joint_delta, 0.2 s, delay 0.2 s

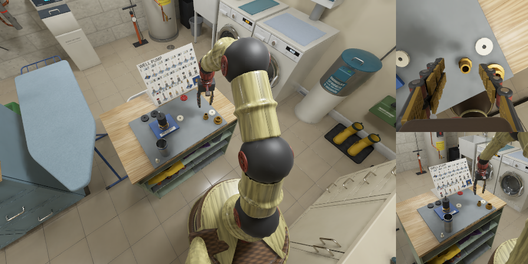R joints -1 29 26 79 0 47 5, 681 13 950, 0 0 -100, -8 -100 0, 57. Torso joints 258. Camera 45 180 1732, 48 -9 -87, -19 -98 0

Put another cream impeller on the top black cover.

R547562518469494450545500
